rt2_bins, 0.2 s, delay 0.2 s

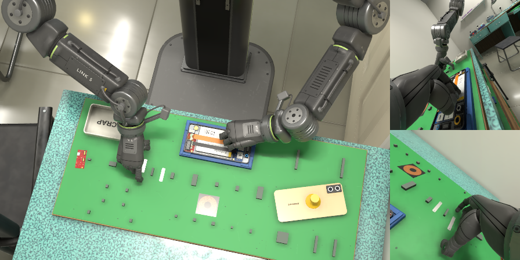R 499 -52 21, 1 14 -99, 100 3 1, 47, tips 12 -3 100, 13 76 102, 5 37 62, -8 34 55, -18 33 50. L 389 134 37, 2 -39 -92, -29 88 -38, 0, tips 17 -37 67, 15 -39 104, 5 -36 63, -8 -34 55, -19 -33 50. Base. Camera 871 203 1462, -32 -10 -94, -22 98 -3

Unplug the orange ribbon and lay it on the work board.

0 128 128 129 128 128 128 115 128 128 128 128 129 128 128 128 128 128 128 128 128 128 128 128 128 128 128 128 128 255 128 128 128 128 127 128 128 128 128 128 128 128 128 128 128 128 128 128
